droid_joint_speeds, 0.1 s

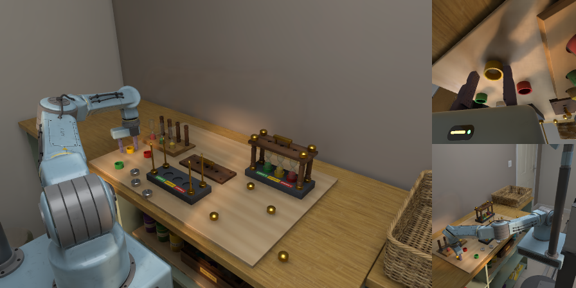R joints -74 83 -74 63 43 98 94, 506 474 32, -3 -6 -100, 94 -35 0, 45. Torso joints 571. Base. Camera -135 -514 614, 67 59 -45, 65 -76 -1

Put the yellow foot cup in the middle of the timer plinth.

[0.00, -0.01, 0.00, 0.00, -0.02, 0.01, 0.00, 0.92, 0.000, 0.000, 0.000, 0.00]
